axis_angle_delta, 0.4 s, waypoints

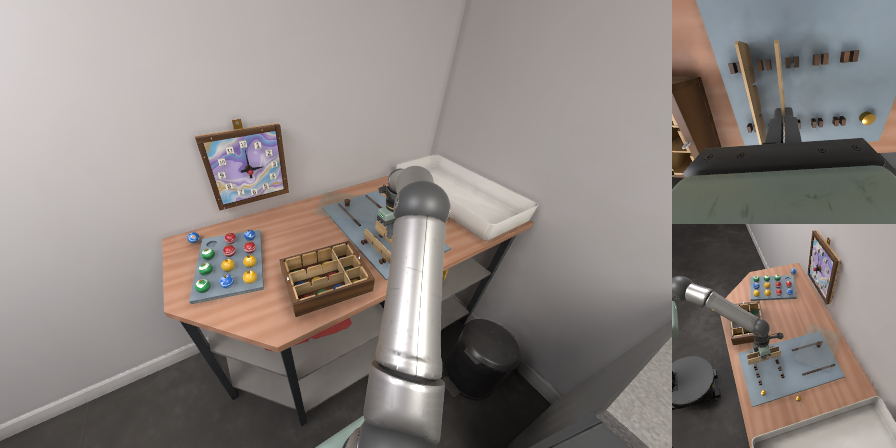R 559 -415 75, 0 0 -100, 1 -100 0, 3. Camera 8 109 704, 69 -37 -62, -47 -88 0

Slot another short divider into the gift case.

position: -0.5 5.7 5.0; rotation: -0.09 -0.11 -0.99 1.5; gripper: 0.0
